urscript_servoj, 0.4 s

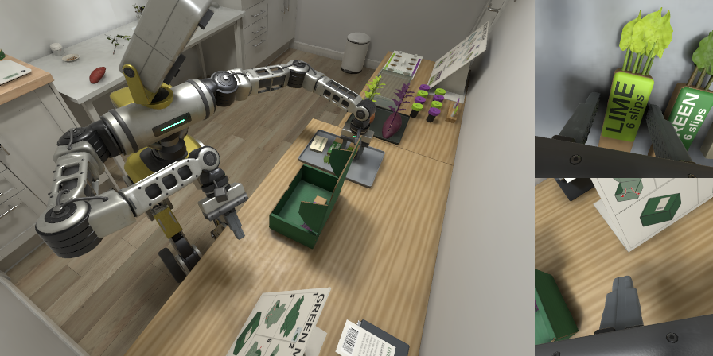R joints 100 21 -95 119 -121 93 -77, 450 -36 933, 64 -6 -76, -9 -100 0, 0. L joints 65 81 -74 72 89 -80 -81, 390 578 789, 0 0 -100, -95 -32 0, 55. Torso joints 315. Base. Camera 759 -225 1552, -49 45 -75, 67 74 1
servoj([1.7505, 0.3716, -1.6535, 2.0740, -2.1163, 1.6311, -1.3493]) # right
rq_move(255) # right
servoj([1.1403, 1.4113, -1.2986, 1.2598, 1.5540, -1.4020, -1.4078]) # left
rq_move(127) # left
set_torso([0.315])
set_base([0.000, 0.000, 0.0000])

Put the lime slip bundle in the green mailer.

servoj([1.1382, 1.4130, -1.2990, 1.2598, 1.5553, -1.3993, -1.4098]) # left
rq_move(171) # left
set_base([0.000, 0.000, -0.0001])
